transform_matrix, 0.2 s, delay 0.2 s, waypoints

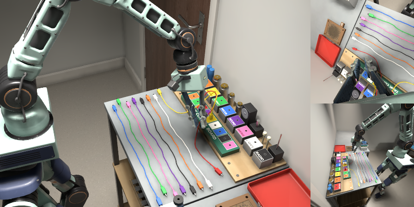R 552 -136 157, 13 -34 -93, -73 60 -33, 17. Base. Camera 159 -909 1009, 22 71 -67, 95 -30 0
matrix: -0.667 -0.733 0.135 0.552 -0.725 0.598 -0.342 -0.136 0.170 -0.326 -0.930 0.157; gripper: 0.017
base: 0.000 0.000 0.000

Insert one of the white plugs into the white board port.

matrix: -0.582 -0.808 0.088 0.546 -0.756 0.498 -0.425 -0.158 0.299 -0.314 -0.901 0.154
